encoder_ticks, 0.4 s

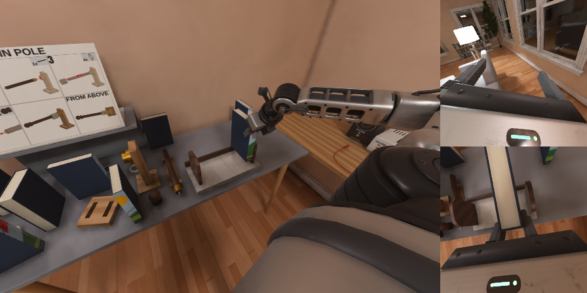R joints 91 101 -98 122 -115 58 41, 398 -458 1018, 54 -12 -84, -22 -98 0, 31. L joints 12 5 91 140 35 -71 125, 175 622 1143, 55 83 -7, 74 -52 -43, 110. Torso joints 473. Base. Head -40 40. Camera 105 -55 1356, 58 -50 -64, -65 -76 0
3087,3197,931,3437,737,2703,2518,31,2181,2107,3083,3643,2441,1237,3476,110,473,0,0,2048,1588,2504

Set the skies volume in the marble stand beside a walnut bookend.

3037,3245,868,3421,686,2583,2503,0,2180,2108,3085,3641,2443,1236,3476,110,473,0,0,2048,1588,2504
